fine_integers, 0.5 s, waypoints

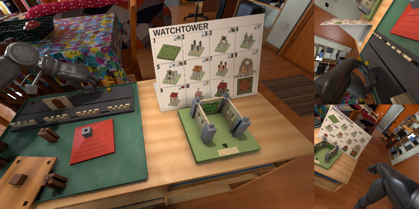R 429 -431 307, 0 0 -100, 98 22 0, 96, tips 15 -12 123, 21 106 124, 4 106 125, -13 107 122, -28 104 102. L 632 408 58, 34 12 -93, -33 94 0, 35, tips 15 -22 124, 23 -72 126, 7 -72 125, -9 -40 58, -21 -40 53. Base. Camera 250 16 421, 65 16 -74, 17 -98 -6
42923,-43105,30682,-19614,-24539,8,9600,1498,-1205,12306,2111,10565,12424,395,10633,12532,-1254,10668,12163,-2814,10436,10223,63179,40807,5822,-4604,27406,917,3509,1496,-2161,12431,2314,-7168,12551,665,-7173,12502,-948,-4038,5822,-2117,-3986,5276,0,0,0

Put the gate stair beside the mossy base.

42932,-43096,30682,-19614,-24540,6,9600,1492,-1200,12307,2112,10562,12425,393,10631,12533,-1256,10666,12164,-2815,10434,10224,61140,34511,7438,-4598,27405,916,2031,1601,-3783,12104,2242,-6425,12392,632,-6429,12282,-1001,-4129,5716,-2110,-4071,5176,-22,-1,2
